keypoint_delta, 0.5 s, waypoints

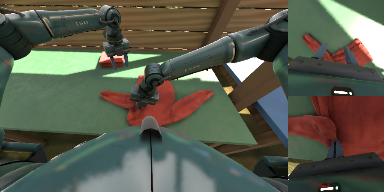R -27 404 252, -28 96 2, 96 29 -6, 4. L -126 307 454, 0 100 -1, 88 0 47, 56. Base. Head 3 52. Camera 433, 0 78 62, 100 0 0

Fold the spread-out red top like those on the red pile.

R500500500504501500496499500 L449506474490501518507500479 B500500500
